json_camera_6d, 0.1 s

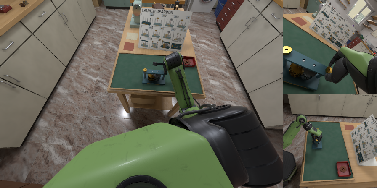R 169 -163 655, 7 43 90, 25 -88 41, 15, tips 14 26 124, 16 69 126, 7 43 68, -10 40 60. Base. Camera 639, 0 -45 -89
{"arm": {"position": [0.169, -0.163, 0.655], "rotation": [-0.966, -0.194, 0.168, 0.248, -0.880, 0.405], "gripper": 0.015, "thumb": [0.014, 0.026, 0.124], "index": [0.016, 0.069, 0.126], "middle": [0.007, 0.043, 0.068], "ring": [-0.010, 0.040, 0.060]}, "base": [0.000, 0.000, 0.000]}

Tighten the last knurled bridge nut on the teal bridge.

{"arm": {"position": [0.168, -0.162, 0.655], "rotation": [-0.934, 0.285, 0.213, -0.167, -0.880, 0.445], "gripper": 0.015, "thumb": [0.015, 0.027, 0.124], "index": [0.015, 0.067, 0.126], "middle": [0.007, 0.043, 0.074], "ring": [-0.010, 0.040, 0.066]}, "base": [0.000, 0.000, 0.000]}
